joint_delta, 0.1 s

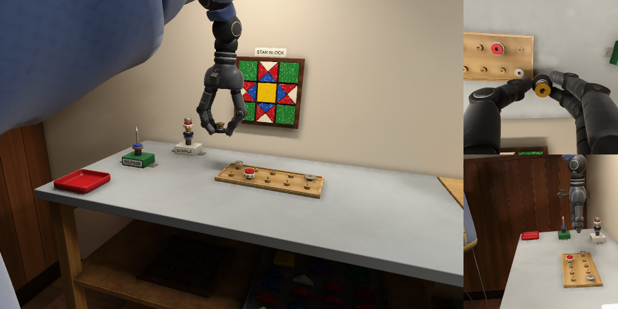R joints 121 7 -113 92 -68 31 65, 756 117 130, -2 3 -100, -32 95 4, 26, tips 0 -25 176, 15 23 178, -15 24 178. Torso joints 463. Camera 105 -457 331, 74 60 -31, 64 -77 3

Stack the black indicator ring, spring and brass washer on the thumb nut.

R482521480500508479475485t500507498i500495499m500494498
